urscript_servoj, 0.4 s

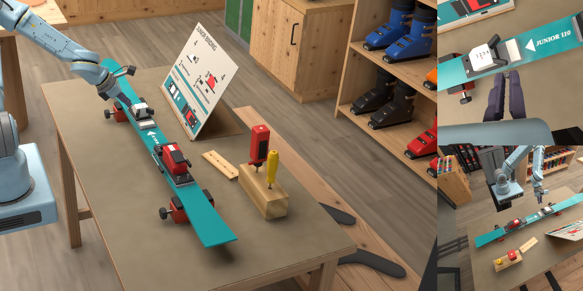R joints 91 -53 104 133 -66 -29 -49, 479 194 165, 63 -9 -77, -13 -99 0, 8. Torso joints 569. Base. Camera 39 -1388 1069, 37 75 -55, 91 -41 5
servoj([1.5873, -0.9262, 1.8094, 2.3134, -1.1478, -0.5051, -0.8476])
rq_move(228)
set_torso([0.569])
set_base([0.000, 0.000, 0.0000])

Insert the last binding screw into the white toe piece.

servoj([1.5360, -0.9908, 1.8581, 2.1850, -1.6583, -0.2957, -0.1861])
rq_move(255)
